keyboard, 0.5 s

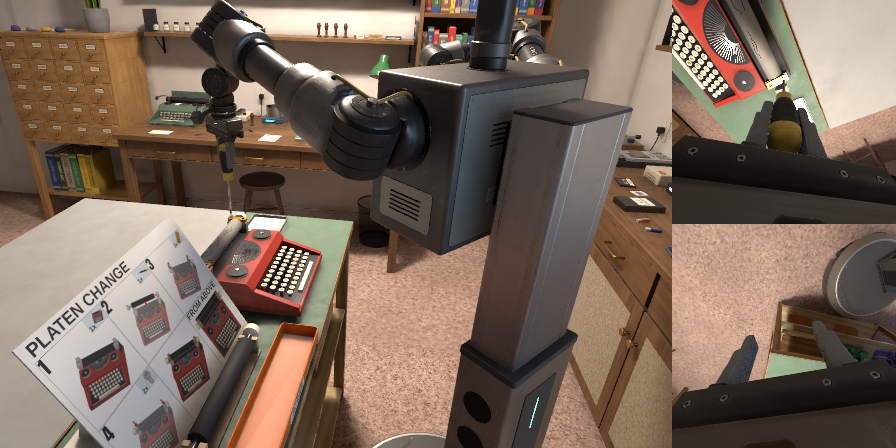R 281 428 1375, 0 100 0, 29 0 -96, 70. L -283 390 1172, -1 100 0, -67 -1 74, 29. Base. Camera 1472, 1 44 90, 100 -2 0

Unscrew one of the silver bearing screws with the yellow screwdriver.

L> d1 f4 w1 e2 x29
